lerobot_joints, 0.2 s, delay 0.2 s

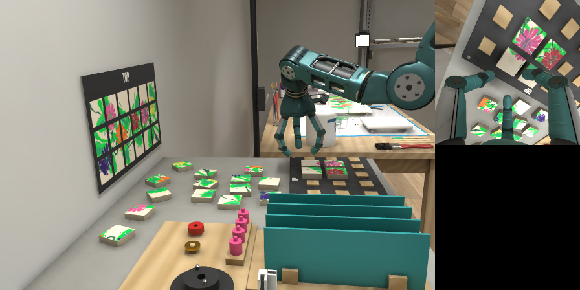R joints 30 22 85 -34 -85 -129, 435 -281 72, -7 0 -100, -8 100 0, 58, tips 0 -35 151, 34 19 152, -33 19 152. Torso joints 789. Base. Camera 457 713 366, 19 -94 -27, -98 -19 -5
{"j1.pos": 29.9, "j2.pos": 22.0, "j3.pos": 84.6, "j4.pos": -34.3, "j5.pos": -85.0, "j6.pos": -129.2, "grip.pos": 39, "thumb_x.pos": 0.0, "thumb_y.pos": -35.3, "thumb_z.pos": 151.2, "index_x.pos": 33.6, "index_y.pos": 19.4, "index_z.pos": 152.0, "middle_x.pos": -33.0, "middle_y.pos": 19.0, "middle_z.pos": 152.3, "t1.pos": 789.4, "forward.pos": 0.0, "left.pos": 0.0, "turn_left.pos": 0.0}

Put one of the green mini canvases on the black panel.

{"j1.pos": 27.9, "j2.pos": 23.8, "j3.pos": 83.0, "j4.pos": -32.6, "j5.pos": -83.7, "j6.pos": -130.7, "grip.pos": 40, "thumb_x.pos": 0.0, "thumb_y.pos": -38.3, "thumb_z.pos": 152.2, "index_x.pos": 32.8, "index_y.pos": 19.5, "index_z.pos": 152.0, "middle_x.pos": -32.9, "middle_y.pos": 19.4, "middle_z.pos": 152.3, "t1.pos": 789.4, "forward.pos": 0.0, "left.pos": 0.0, "turn_left.pos": 0.0}
